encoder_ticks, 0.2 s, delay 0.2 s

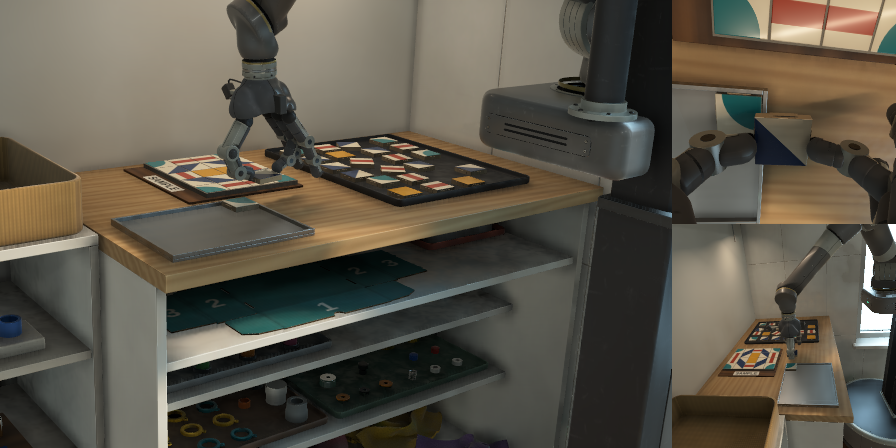R joints -58 50 -36 98 20 53 82, 543 278 60, 0 -7 -100, 2 -100 7, 41, tips 0 -35 158, 30 99 175, 0 29 160, -30 95 176. Torso joints 765. Base. Camera -820 1243 498, 73 -61 -30, -63 -78 4
1387,2618,1642,3167,2270,2651,2983,41,0,-35,158,30,99,175,0,29,160,-30,95,176,765,0,0,2048

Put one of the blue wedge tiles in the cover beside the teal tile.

1345,2701,1645,3037,2258,2718,3081,27,0,-29,155,30,99,175,0,19,156,-30,95,176,766,0,0,2048
